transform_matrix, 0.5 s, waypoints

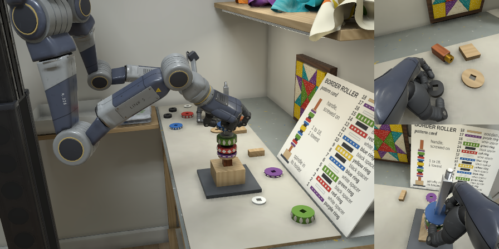R 499 -185 177, 9 47 -88, 97 -23 -2, 33, tips 15 14 111, 16 80 111, 6 45 62, -10 43 56, -22 42 51. L 545 281 10, 4 -47 -88, -100 -8 0, 28, tips 16 -17 107, 16 -77 108, 7 -43 74, -10 -40 66, -21 -39 60. Base. Camera 290 -1111 544, 10 93 -35, 99 -13 -5
right matrix: 0.211 0.973 0.089 0.499 0.853 -0.228 0.470 -0.185 0.478 -0.024 -0.878 0.177; gripper: 0.033; thumb: 0.015 0.014 0.111; index: 0.016 0.080 0.111; middle: 0.006 0.045 0.062; ring: -0.010 0.043 0.056; little: -0.022 0.042 0.051
left matrix: 0.074 -0.996 0.040 0.545 -0.878 -0.085 -0.472 0.281 0.473 0.000 -0.881 0.010; gripper: 0.028; thumb: 0.016 -0.017 0.107; index: 0.016 -0.077 0.108; middle: 0.007 -0.043 0.074; ring: -0.010 -0.040 0.066; little: -0.021 -0.039 0.060
base: 0.000 0.000 0.000

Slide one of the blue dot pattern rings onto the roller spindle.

right matrix: 0.212 0.973 0.094 0.499 0.853 -0.231 0.468 -0.184 0.477 -0.019 -0.878 0.159; gripper: 0.018; thumb: 0.015 0.020 0.110; index: 0.016 0.074 0.110; ring: -0.011 0.042 0.056; little: -0.021 0.041 0.051
left matrix: 0.074 -0.996 0.040 0.546 -0.878 -0.085 -0.472 0.281 0.473 0.000 -0.881 0.010; middle: 0.007 -0.043 0.075; ring: -0.010 -0.041 0.066
